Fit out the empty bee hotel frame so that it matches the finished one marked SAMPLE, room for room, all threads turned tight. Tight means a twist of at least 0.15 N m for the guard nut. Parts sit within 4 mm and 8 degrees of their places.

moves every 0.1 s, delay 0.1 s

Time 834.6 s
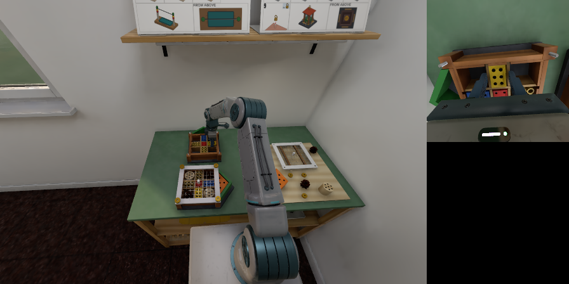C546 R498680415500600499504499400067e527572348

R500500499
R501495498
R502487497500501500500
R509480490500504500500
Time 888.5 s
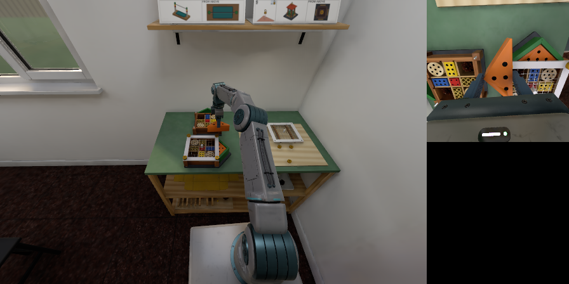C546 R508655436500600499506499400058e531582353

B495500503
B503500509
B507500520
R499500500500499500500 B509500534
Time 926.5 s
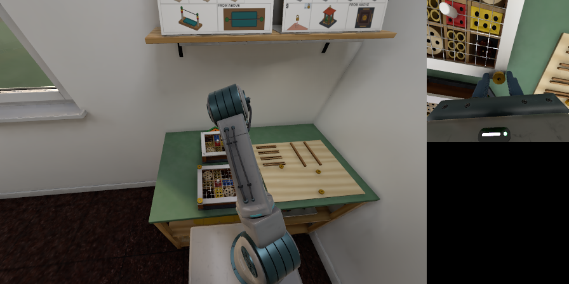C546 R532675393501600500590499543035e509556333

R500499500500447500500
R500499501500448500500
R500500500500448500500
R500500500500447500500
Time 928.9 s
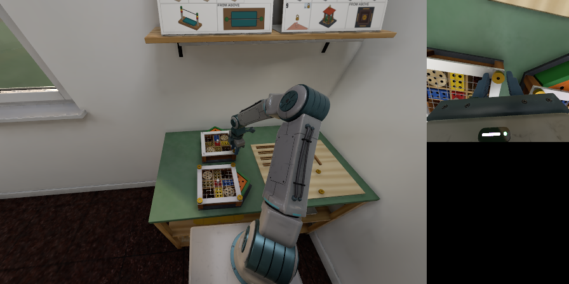C546 R532675393500600499552499414035e561558334

R501500500500447499500
R499500500500448500500
R500500500500448500500
R501500500500448500500
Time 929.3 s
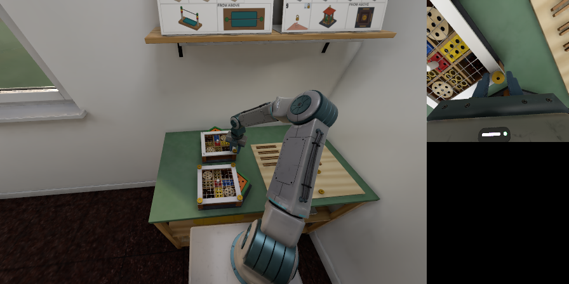C546 R532675393501600500597499476035e568563334

R500500500500451500500
R500500500500469500500
hold
hold
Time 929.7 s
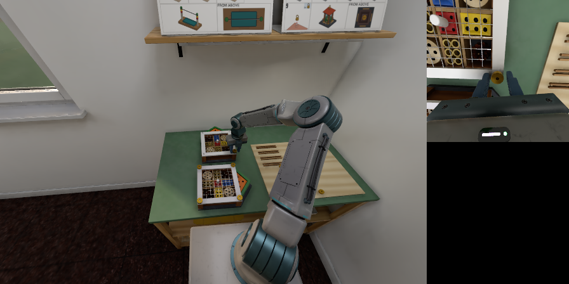C546 R532675393501600500597499523035e573566334

R500500500500500500500
hold
hold
R500500500500500500478
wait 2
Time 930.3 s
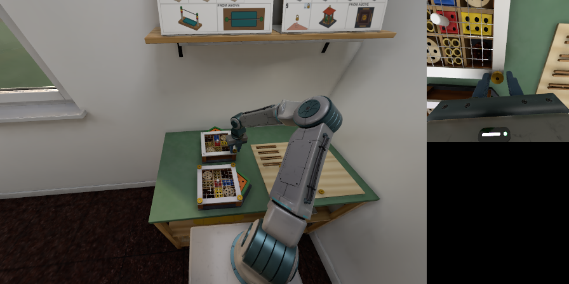C546 R532675393501600500597499523023e573566334

hold
R500500500500504500500
R500500500500523500500e496497500
R500500500500543500500
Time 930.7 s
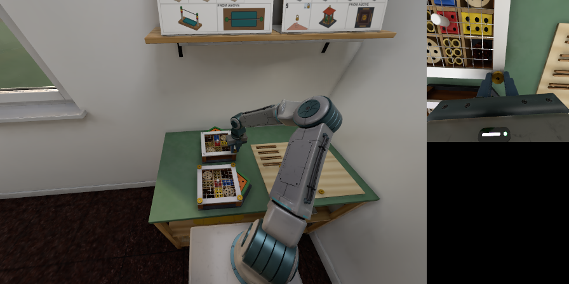C546 R532675393501600500598500521023e573566334

R500500500500552500500
R500500500500554500500
R500500500500555501500
R500500500500554500500
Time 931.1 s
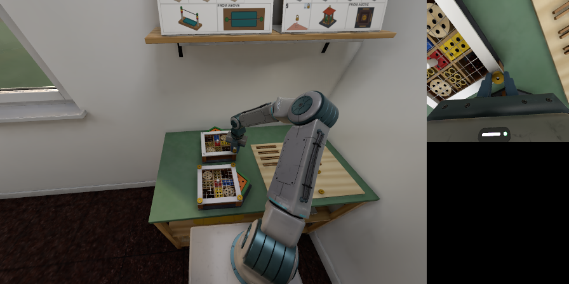C546 R532675394501600499582499443023e564560334

R500500500500554500500
R500500500500554500500
R500500500500554500500
R499500500500555500500
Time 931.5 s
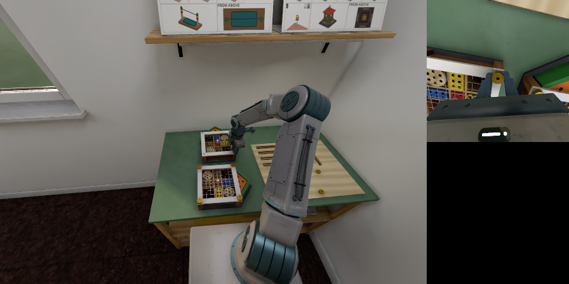C546 R532675393500600499516499401023e556556334

R499500500500555500500
R499500500500554500500
R499501500500554500500
R499501500500554500500
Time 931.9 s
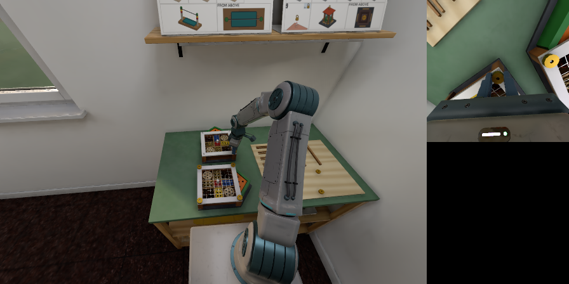C546 R532675393500600499439500421023e547553334

R499501500500554500500
R499501500500554500500
R499501500500554500500
R499501500500554500500e484499500
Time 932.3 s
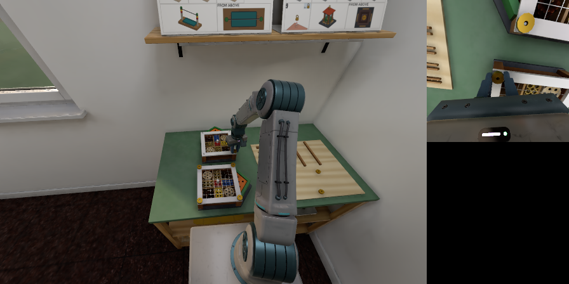C546 R532675394501600500402500479023e540552334

R499501500500554500500
R499501500500554500500
R499501500500555500500
R499501500500555501500
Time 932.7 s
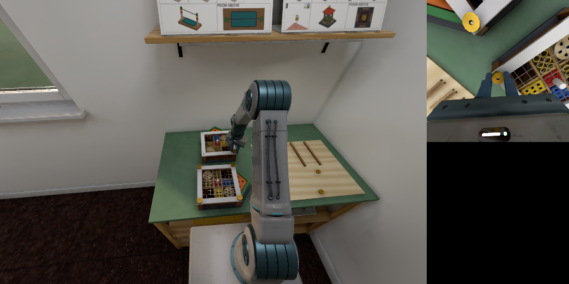C546 R532675394501600499417501556023e532552333

R499501500500554501500
R499501500500554500500
R499502500500554500500
R499502500500554500500
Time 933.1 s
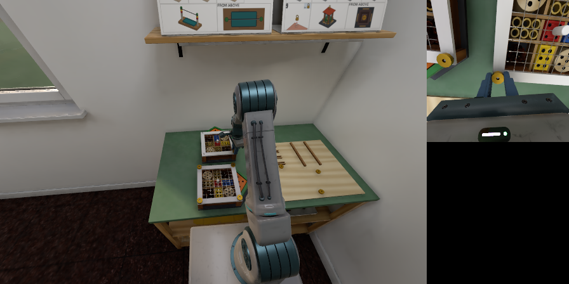C546 R532675394501600499484501599023e523552333

R499502500500554500500
R499502499500554500500
R499502499500554500500
R499502499500553500500
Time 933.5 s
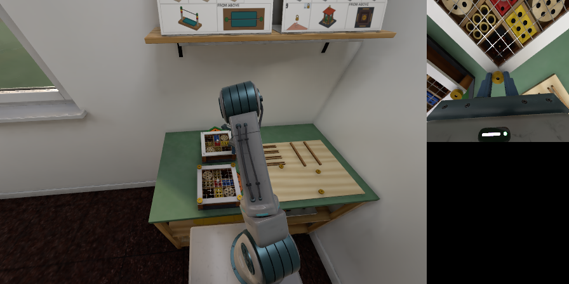C546 R532675394501600500561500579023e515554333

R499502499500545500500
R499502499500535500500
R499502499500524500500
R499502499499517500500
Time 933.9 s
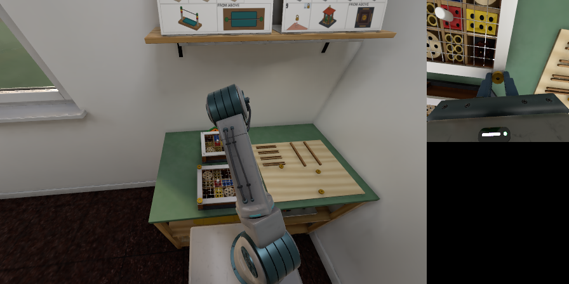C546 R532675394501600500598499521023e506557333

R499502499499509500500
hold
R499502499500501501500
hold
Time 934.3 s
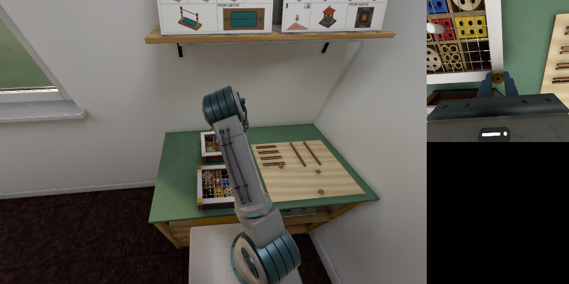C546 R532675394501600500599499511023e505558333

hold
R499502499499501500515
hold
hold
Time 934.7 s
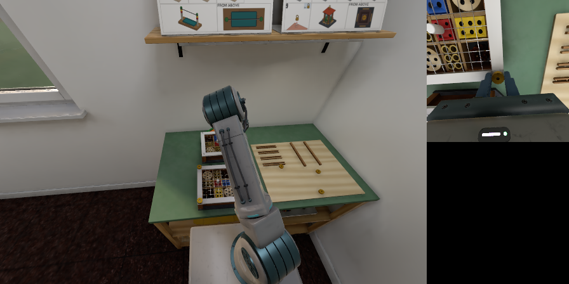C546 R532675394501600499600499510038e505558333

hold
R500500500500498501500
R500498500500492501500
R501496500500485500500
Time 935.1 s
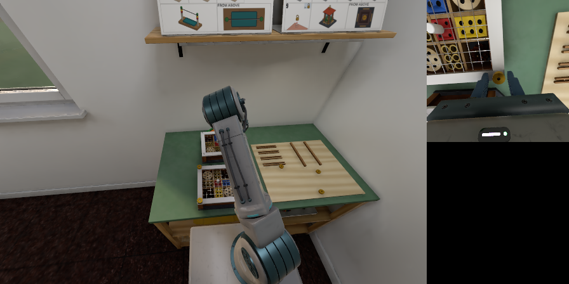C546 R532675394500600499599500512038e506557333

R500493500500474500500
R502490499500465500500
R517487496501461500500
R534487493501461500500
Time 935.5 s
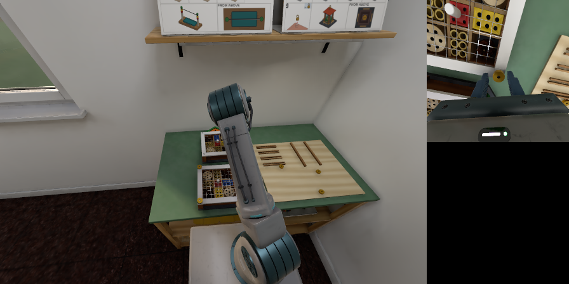C546 R533672393501600499586500551038e513553331

R549491490500460500500
R558496489500459500500
R562499488500459500500
R562501487500459500500
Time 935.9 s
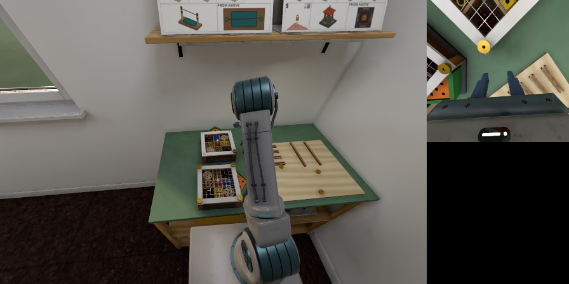C546 R551669389500600500549500587038e526549330

R562503487500459499500
R562503488500460499500
R562504487500460500500e552504493
R562505487500459500500
